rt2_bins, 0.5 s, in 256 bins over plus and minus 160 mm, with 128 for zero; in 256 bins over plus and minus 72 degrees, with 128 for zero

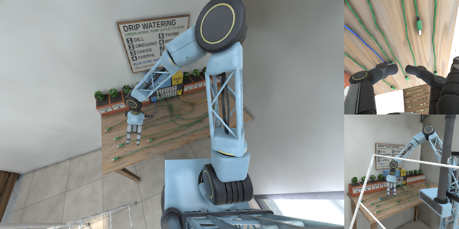R 425 437 897, -6 19 -98, -100 3 7, 16, tips 0 -20 158, 30 125 157, 0 19 160, -30 125 157. Base. Head -2 54. Camera 13 202 1605, 59 -2 -81, -3 -100 0

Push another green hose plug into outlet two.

0 70 206 99 128 128 163 227 128 128 128 128 128 128 128 128 128 128 128 128 128 128 128 128 128
